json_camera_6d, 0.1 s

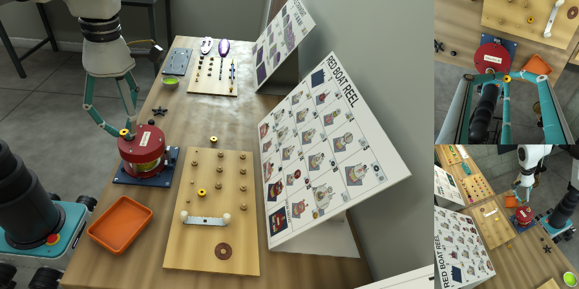R -197 -28 561, -6 73 68, -32 63 -71, 14, tips 0 -12 199, 11 7 199, -13 8 199. Base. Camera 530, 6 -73 -68
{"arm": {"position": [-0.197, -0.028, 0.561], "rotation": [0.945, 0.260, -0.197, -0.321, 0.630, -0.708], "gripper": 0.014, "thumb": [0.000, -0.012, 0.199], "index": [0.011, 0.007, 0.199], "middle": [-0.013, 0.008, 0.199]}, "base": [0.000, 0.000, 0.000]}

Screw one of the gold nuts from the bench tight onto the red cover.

{"arm": {"position": [-0.196, -0.024, 0.566], "rotation": [0.945, 0.261, -0.197, -0.321, 0.630, -0.707], "gripper": 0.000, "thumb": [0.000, -0.005, 0.197], "index": [0.001, 0.002, 0.196], "middle": [-0.002, 0.001, 0.195]}, "base": [0.000, 0.000, 0.000]}
